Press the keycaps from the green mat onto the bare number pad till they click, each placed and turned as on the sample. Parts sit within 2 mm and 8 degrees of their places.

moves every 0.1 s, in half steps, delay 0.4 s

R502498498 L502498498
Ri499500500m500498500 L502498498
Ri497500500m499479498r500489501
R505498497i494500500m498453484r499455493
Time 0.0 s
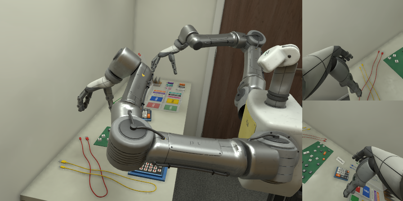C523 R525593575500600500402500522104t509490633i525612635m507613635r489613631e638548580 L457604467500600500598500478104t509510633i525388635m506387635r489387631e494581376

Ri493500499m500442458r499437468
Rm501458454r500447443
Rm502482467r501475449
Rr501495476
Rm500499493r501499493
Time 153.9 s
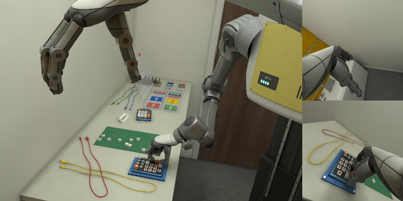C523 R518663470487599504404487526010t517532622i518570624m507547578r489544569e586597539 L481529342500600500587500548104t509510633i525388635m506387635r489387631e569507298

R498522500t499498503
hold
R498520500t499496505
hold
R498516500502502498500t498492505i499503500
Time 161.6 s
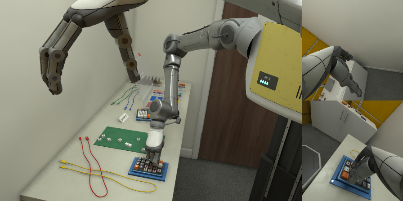C523 R517664469507600500473502404002t517538623i519563625m507548568r489547560e536554555 L481529342500600500587500548104t509510633i525388635m506387635r489387631e569507298

Rt501504499i501496498
Rt500501500i500500501
R504498499t500499500i500501500
R502496498
R499490494t500498500i500502500
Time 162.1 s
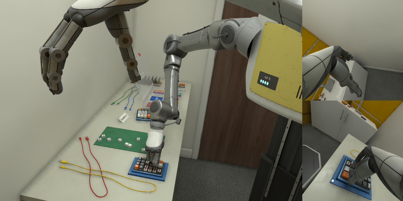C523 R518665469506600500473502404001t518538623i519562624m507548568r489547560e536555555 L481529342500600500587500548104t509510633i525388635m506387635r489387631e569507298

R495486489498500502500t499496500i499504500m500499505r500498504
R495490481484500512500t499494499i499507499m500498507r500497507
R495496479473500520500t499496499i499505499m500499509r500497507
R499502492479502517500m500500507r500499506
R502506500m500501505r500500504
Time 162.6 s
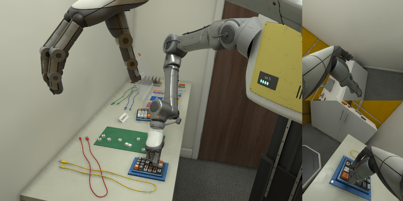C523 R517664468506600500473502404003t517536623i519564625m507548568r489547560e535554554 L481529342500600500587500548104t509510633i525388635m506387635r489387631e569507298

R500516500r500500503
R500522500
R500522500m500500501
R502522500t499498503r500500501
R502520500
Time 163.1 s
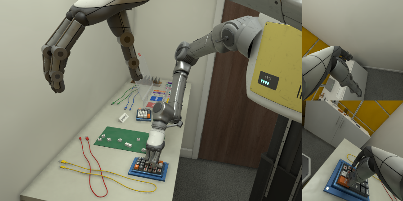C523 R516664465496599486473486405010t517532622i518570624m507547579r489544570e550564558 L482529342500600500587500548104t509510633i525388635m506387635r489387631e569507298

Rt499497504
R502520498t499496505
Rt499495505
R503516496500500500500t498491506i500503500
R501494492515498496500t498490507
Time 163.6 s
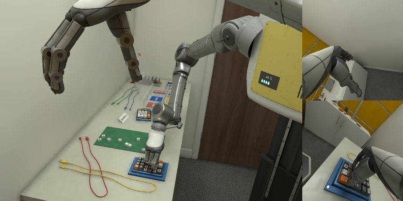C523 R516665465496599487473487405007t517535619i518570624m507547580r489544571e550565557 L482529342500600500588500548104t509510633i525388635m506387635r489387631e569507298

R499472494527500494500t498489507
R491466509521506495500t498489505
R482470528508510497500t500499499
R466482556502516500500t501504497
R449492578500524500500
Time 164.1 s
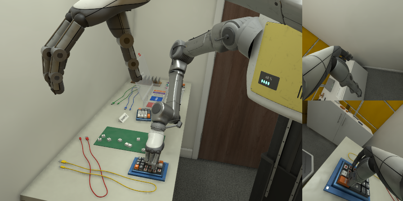C523 R515664465499600495474495404014t516529624i518573624m507547580r489544572e544562556 L482529342500600500587500549104t509510633i525388635m506387635r489387631e569507298

R435498590500530500500t501503498
R428500593500530502500
R426502595500530502500
R428504595500532502500
R430510595502532502500
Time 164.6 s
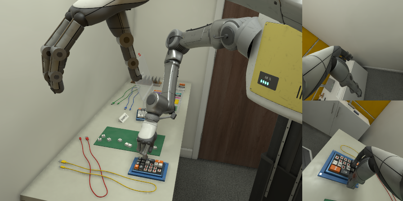C523 R506659478501600502460502409016t516527623i518573624m507547580r489544572e538550558 L482529342500600500588500548104t509510633i525388635m506387635r489387631e569507298

R430516595502532500500
R431520591502530500500
R436520584502526502500
R453522562502520502500
R470520538500514502500
